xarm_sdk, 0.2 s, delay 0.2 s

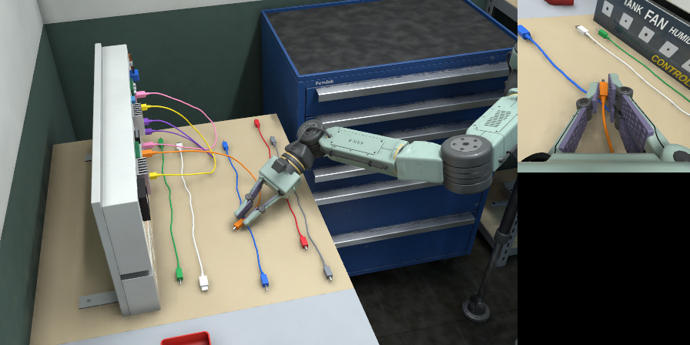R 897 223 25, 66 60 -44, 75 -59 31, 12. Base. Camera 814 1185 914, 4 -78 -62, -100 -3 -3
arm.set_servo_cartesian([897.3, 223.0, 25.2, 144.7, -57.1, 82.6])
arm.set_gripper_position(88)
base.move(0.0, 0.0, 0.0)

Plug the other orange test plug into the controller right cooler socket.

arm.set_servo_cartesian([929.4, 177.1, 66.7, 145.3, -56.9, 79.4])
arm.set_gripper_position(0)
base.move(0.1, 0.0, 0.0)
